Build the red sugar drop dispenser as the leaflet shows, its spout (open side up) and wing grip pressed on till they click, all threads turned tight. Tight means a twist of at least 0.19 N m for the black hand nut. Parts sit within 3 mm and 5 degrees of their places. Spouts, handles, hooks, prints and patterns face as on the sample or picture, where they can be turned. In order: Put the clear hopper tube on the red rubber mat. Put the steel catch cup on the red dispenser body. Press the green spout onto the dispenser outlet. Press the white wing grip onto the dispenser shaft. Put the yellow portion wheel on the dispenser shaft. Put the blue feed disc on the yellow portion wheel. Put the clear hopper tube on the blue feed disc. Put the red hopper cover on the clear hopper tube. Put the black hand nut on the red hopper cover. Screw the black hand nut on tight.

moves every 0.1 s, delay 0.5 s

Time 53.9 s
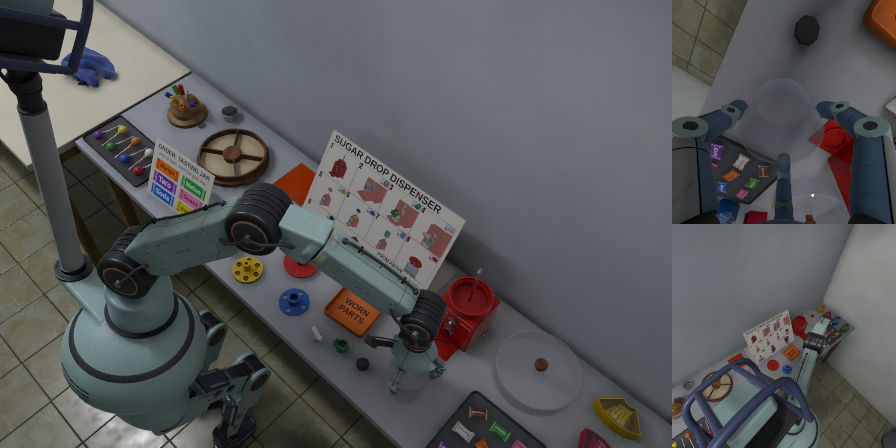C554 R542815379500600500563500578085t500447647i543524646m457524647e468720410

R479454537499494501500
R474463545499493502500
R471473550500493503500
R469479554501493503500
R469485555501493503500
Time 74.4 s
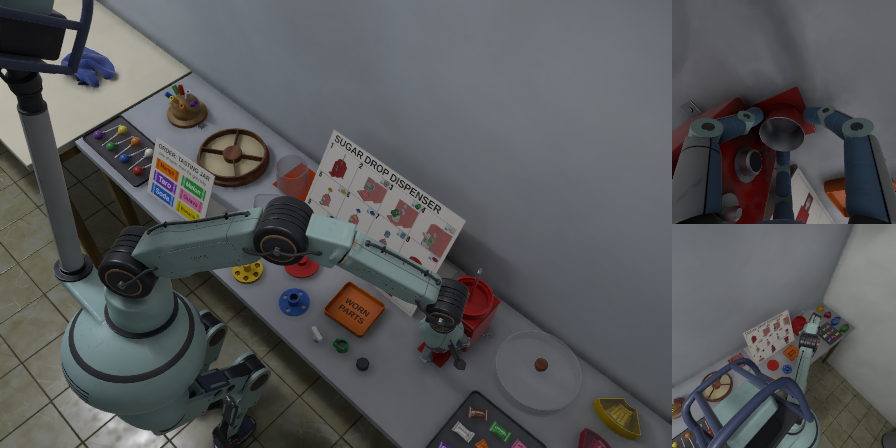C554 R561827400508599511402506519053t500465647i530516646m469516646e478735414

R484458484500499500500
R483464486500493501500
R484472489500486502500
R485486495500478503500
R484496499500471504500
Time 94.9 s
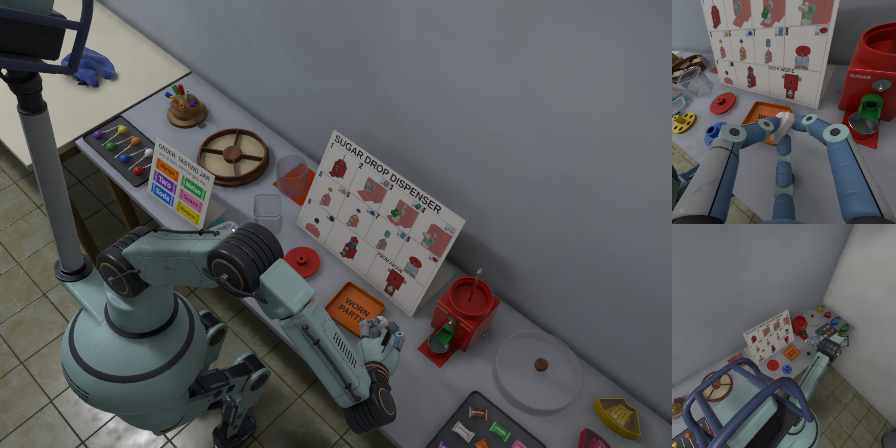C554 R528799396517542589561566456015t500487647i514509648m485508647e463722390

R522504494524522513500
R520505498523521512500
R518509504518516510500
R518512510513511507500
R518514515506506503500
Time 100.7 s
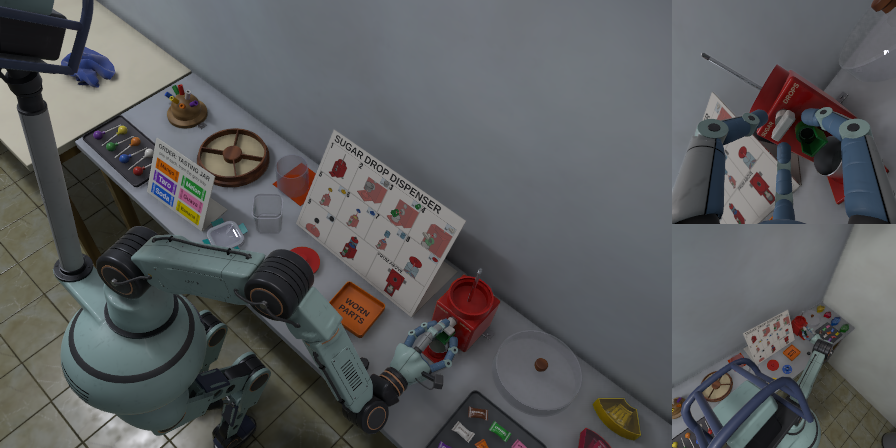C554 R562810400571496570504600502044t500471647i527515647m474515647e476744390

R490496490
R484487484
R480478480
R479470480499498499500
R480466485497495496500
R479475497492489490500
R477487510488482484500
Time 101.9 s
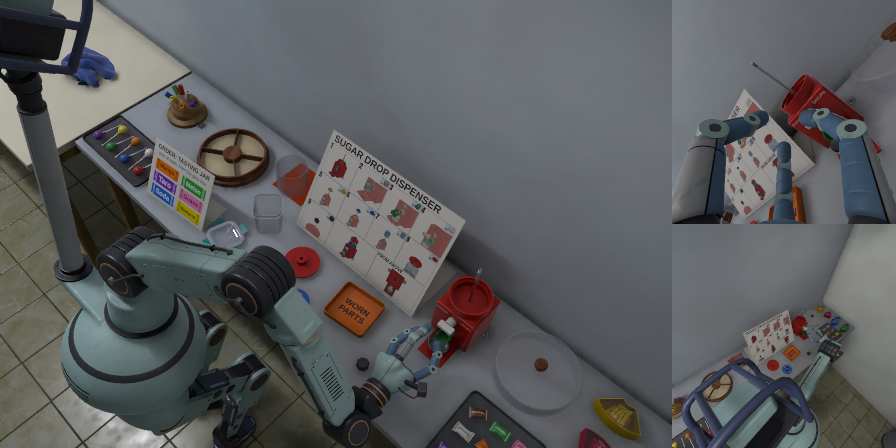C554 R548795390565495576512599496041t500471647i525514646m475515647e468733384

R459501542489476482500
R458501543490475483500
R458502543491475483500
R458502543491475483500
R457502544491475483500
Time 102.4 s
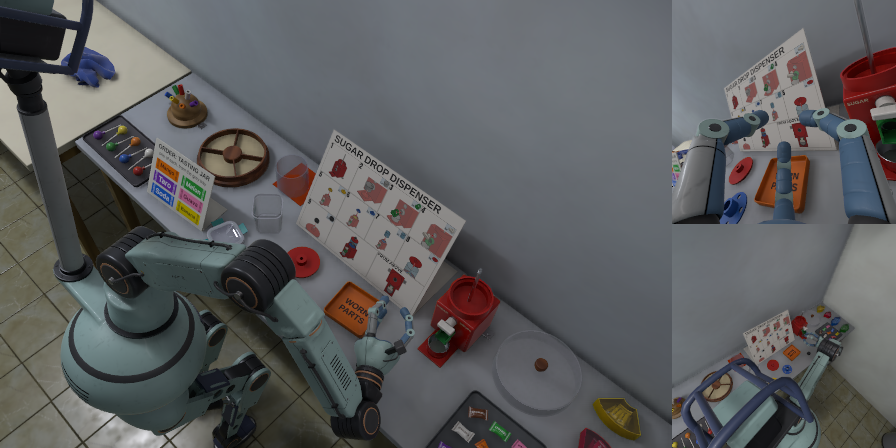C554 R529793406527501596549586485041t500471647i525514646m475515647e468731388

R457502544492475484500
R457502543493475484500
R457502543493475484500
R457502543493476484500
R461502539493478485500
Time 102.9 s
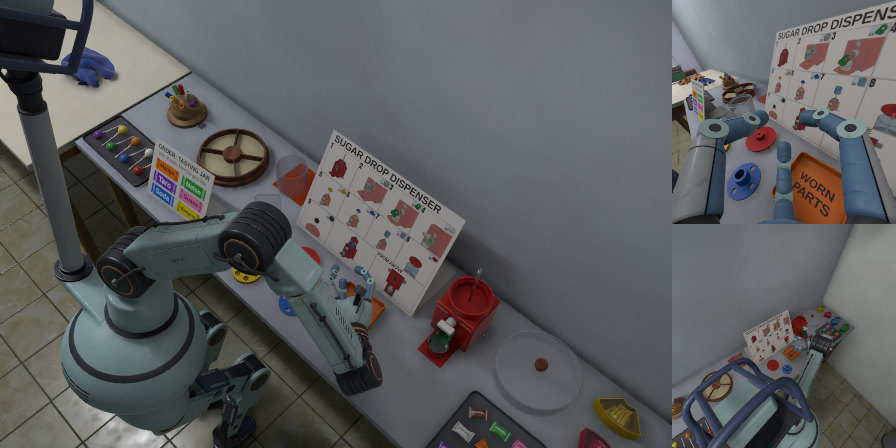C554 R505794428487516598577564500041t500471647i525514646m475515647e466720402

R467502532495481487500
R476502522497486491500
R485501513498492495500
R493500507499496498500
hold
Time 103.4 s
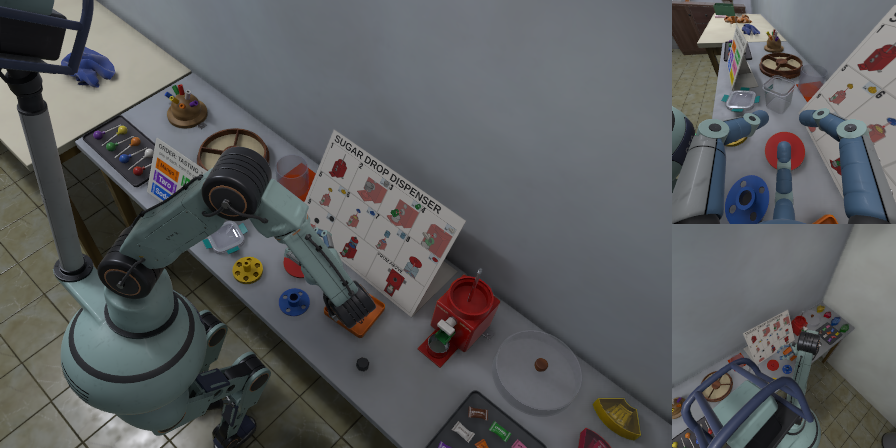C554 R481795451455537581587540530041t500471647i525514646m475515647e457707422

hold
hold
hold
B500498500
B499494500
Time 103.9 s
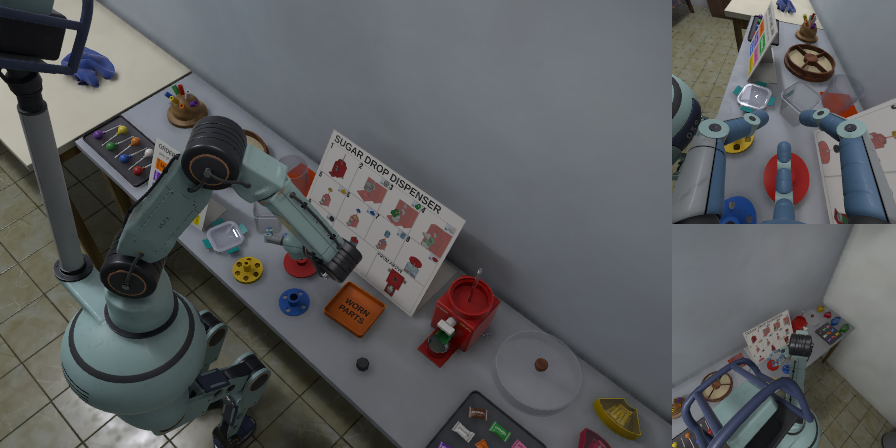C554 R469796461445549568583529547041t500471647i525514646m475515647e448700432

B498489500
B498485500
B497481500
B497478500
B496474500
B496471500
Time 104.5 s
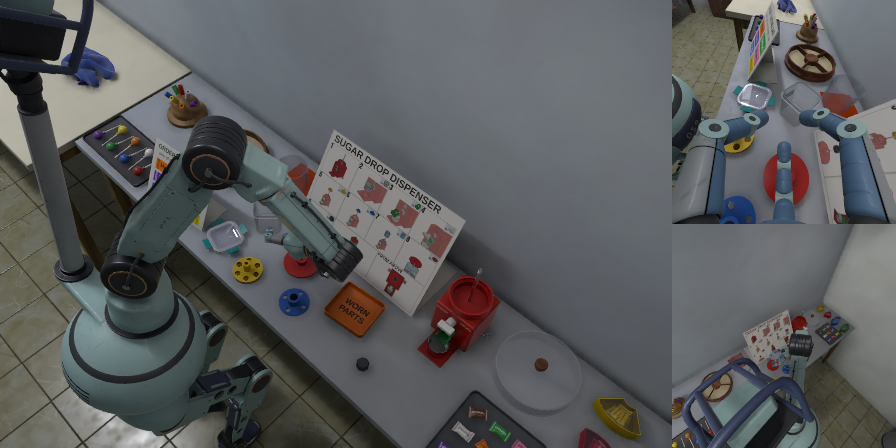C554 R470796461445549567583530547041t500471647i525514646m475515647e449700431

B495468500
B495466500
B495465500
B495463500
B495462500
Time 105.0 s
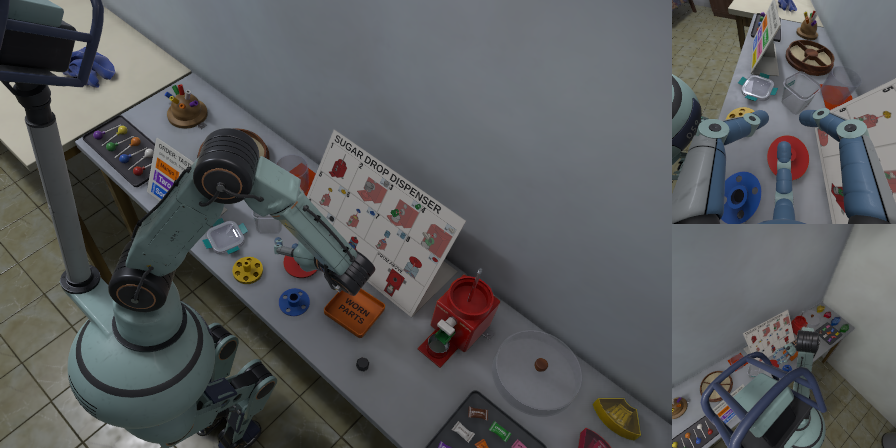C554 R476796452445549568583530547041t500471647i525514646m475515647e456700422

B494462499
B494463499
B494463500
B495464500
B495465500
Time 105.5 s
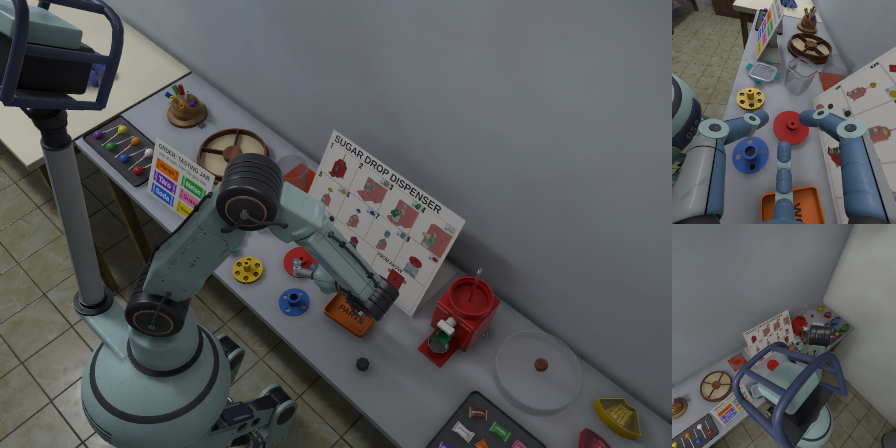C554 R488796437445549568583530547041t500471647i525514646m475515647e467700407

B496468500
B496470500
B496473500
B496477500
B497481500
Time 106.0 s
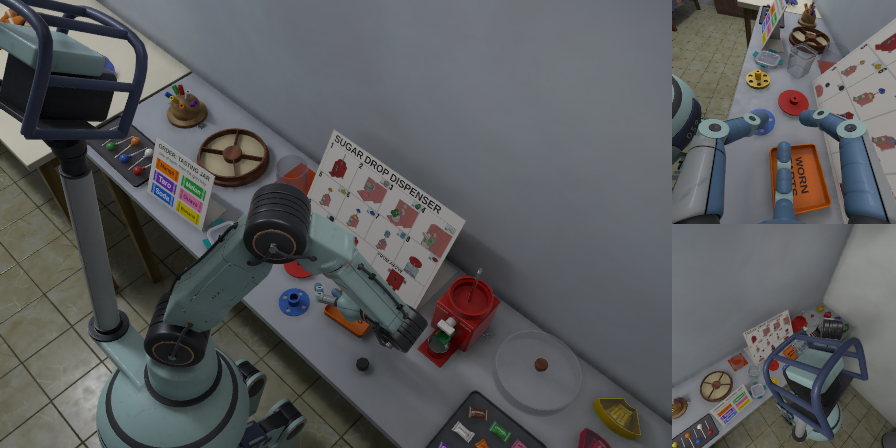C554 R500796420445549568583530547041t500471647i525514646m475515647e480700391

B498484500
B498488500
B499492500
hold
hold
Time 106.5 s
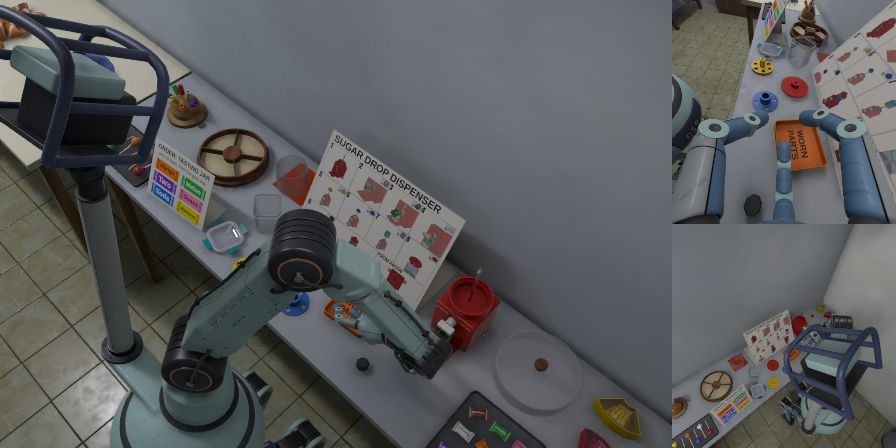C554 R510796408445549568583530547041t500471647i525514646m475515647e489701379

hold
hold
hold
hold
hold
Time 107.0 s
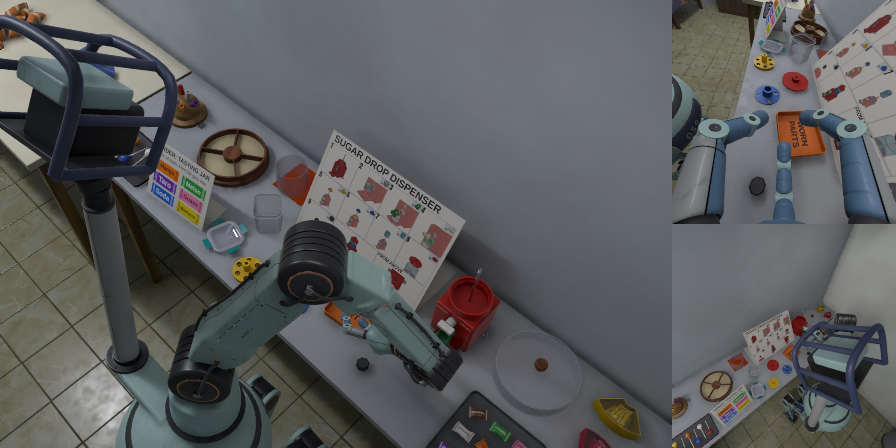C554 R514796403445549568583530547041t500471647i525514646m475515647e493701374

R493501507499495497500
R484502515498490493500
R472503526496483488500
R463503533494478484500
R457504537494475482500
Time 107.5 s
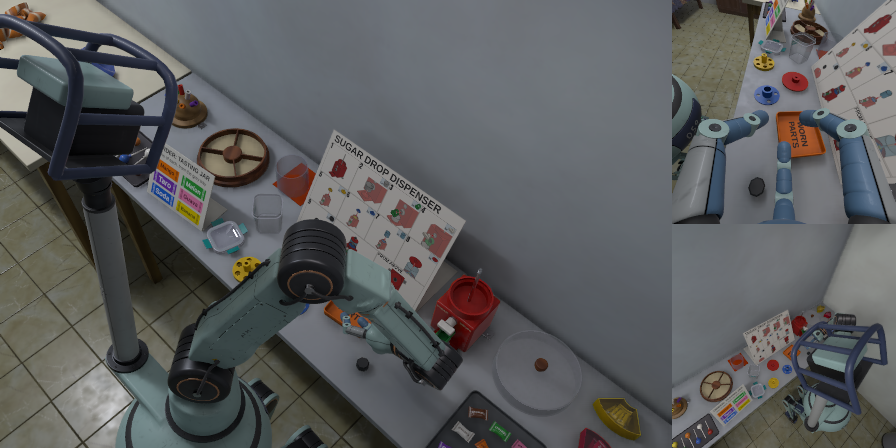C554 R513796403445549568583530547041t500471647i525514646m475515647e493701374

R456505538495474481500
R454505539496473481500
R453505539497474481500
R452505538497474480500
R452506537498473480500
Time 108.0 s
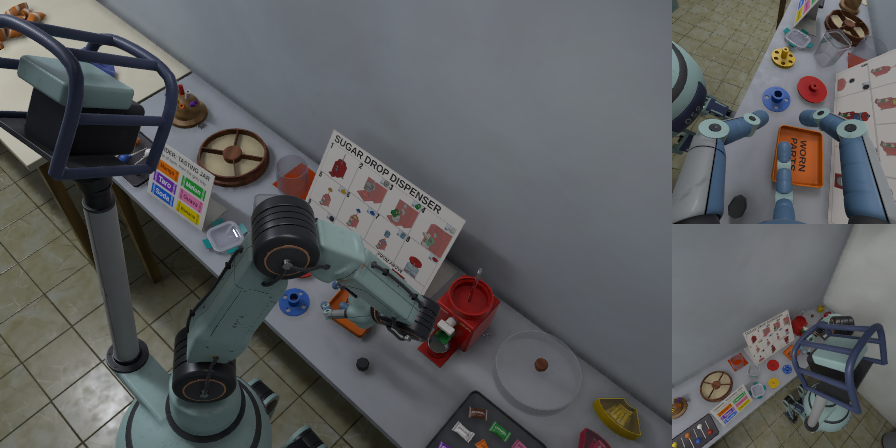C554 R500798415440564547572518567041t500471647i525514646m475515647e482695382

R451507536500473481500
R452508535501473481500
R454508532501474481500
R456509530502474481500
R461512525503474481500
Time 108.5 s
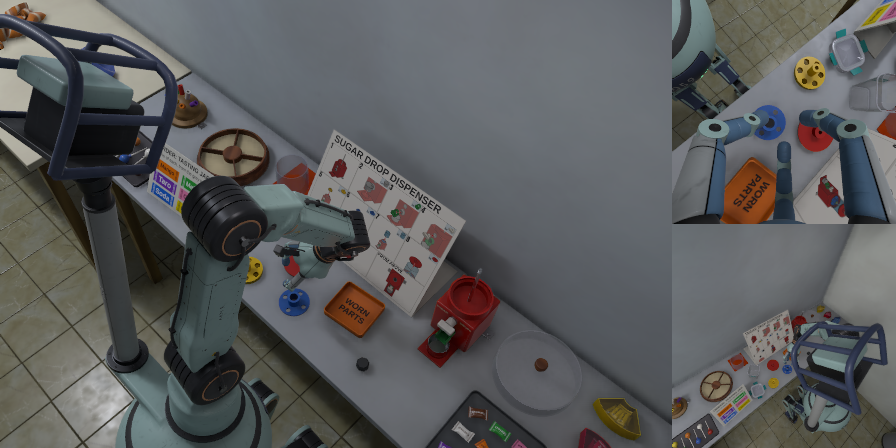C554 R475802434453587513534504594041t500471647i525514646m475515647e459688385

R469515519503475483500
R482519511503484489500
R493522504502493496500
R499515500
R500505500500500500500
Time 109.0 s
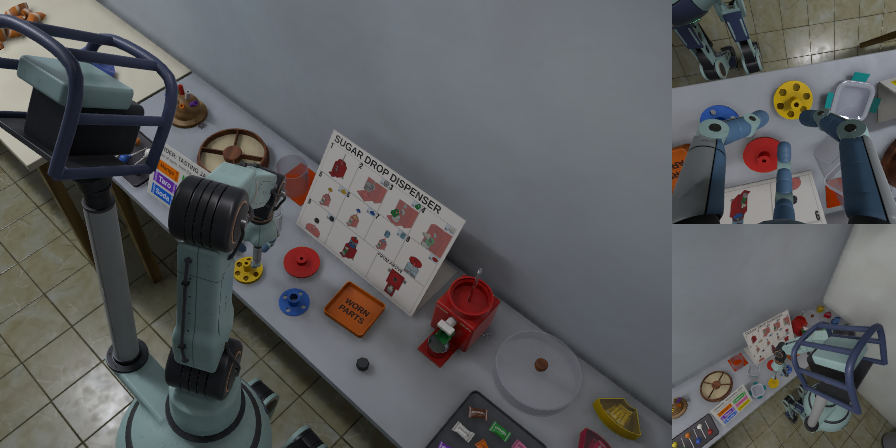C554 R451808451486599498484499599041t500471647i525514646m475515647e453687387

hold
R500500500
R501501499t500505500i496498500m504497500
R503505497
R505509495t500506500i496498500m504497500
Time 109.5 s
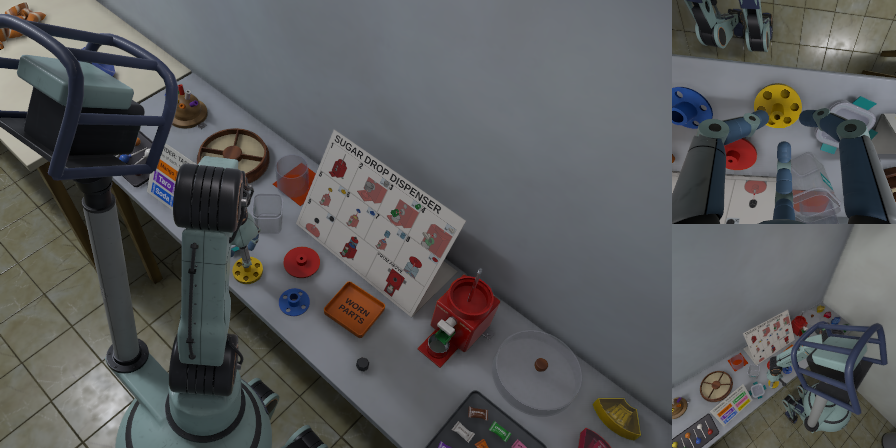C554 R445816455500600500464500593041t500471647i525514646m475515647e452689397

R504513496t500506500i496498500m505497500
R502514499t500505500i496498500m505498500
R500512500t500505500i496498500m505498500
R500508500t500505500i496498500m505497500
R500504500t500505500i496498500m505497500
